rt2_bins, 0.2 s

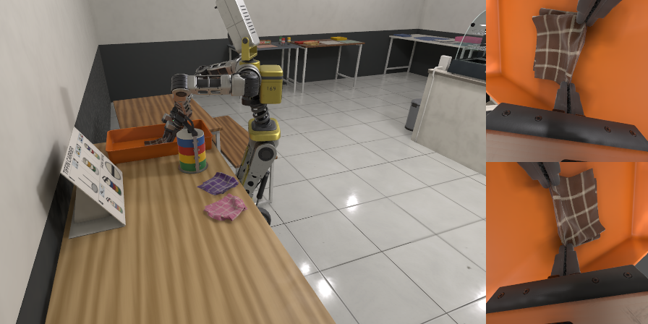R 527 -54 35, 47 26 -84, 80 29 53, 2. L 491 53 35, 52 9 -85, -80 -28 -53, 3. Base. Camera 85 1609 760, 0 -88 -48, -100 1 0

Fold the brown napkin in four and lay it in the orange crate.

0 128 128 128 128 128 128 232 128 128 128 128 128 128 214 128 128 128
